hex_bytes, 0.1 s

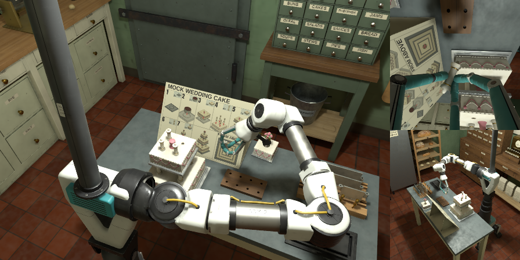R 93 889 803, -41 87 28, -77 -17 -61, 6, tips 0 -21 198, 4 1 200, -4 1 200. Base. Camera 1098, -2 70 71, 100 3 0

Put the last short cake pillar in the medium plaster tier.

6F58D682A77A71370AE22800800800800800800800800800800800800
